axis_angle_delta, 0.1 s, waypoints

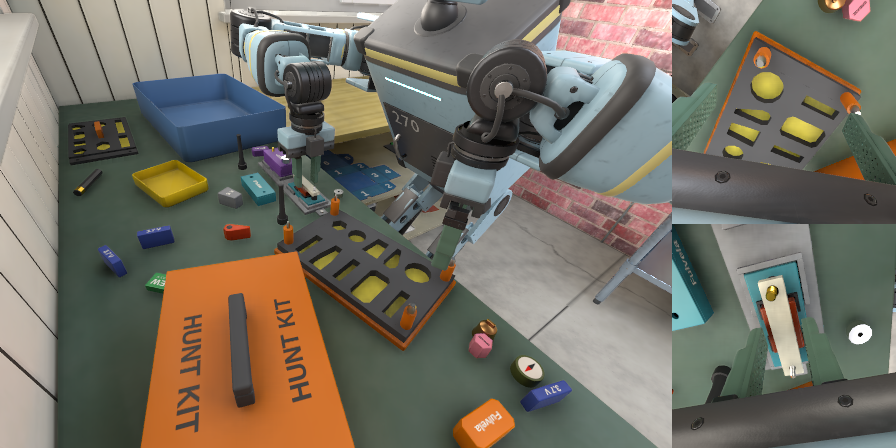R 413 -44 50, 0 0 -100, -100 1 0, 32. L 382 314 138, -1 1 -100, 87 49 0, 110. Base. Camera 728 496 419, -48 -62 -62, -83 56 7

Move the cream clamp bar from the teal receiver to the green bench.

right position: 0.0 0.0 -0.3; rotation: -0.01 -0.42 -0.91 0.7
left position: 0.0 0.0 0.0; rotation: -0.06 -0.87 -0.49 0.4
base: 0.0 0.0 0.0
